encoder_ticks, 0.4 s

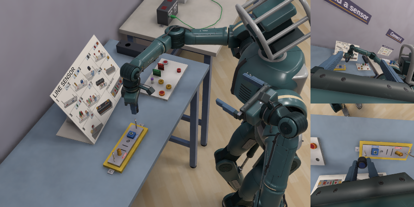R joints 88 14 -84 66 -94 95 -114, 556 -63 142, 0 -1 -100, 24 97 -1, 27. L joints 49 62 41 128 -57 86 31, 238 267 531, 59 -80 -7, -78 -59 20, 110. Torso joints 440. Base. Camera 493 1111 1388, -1 -69 -72, -100 8 -6
3053,2207,1093,2799,981,3127,748,27,2609,2752,2512,3510,1403,3023,2399,110,440,0,0,2048

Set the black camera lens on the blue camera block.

3034,2070,1072,2602,960,3082,573,0,2609,2752,2512,3510,1403,3022,2398,110,440,0,0,2048
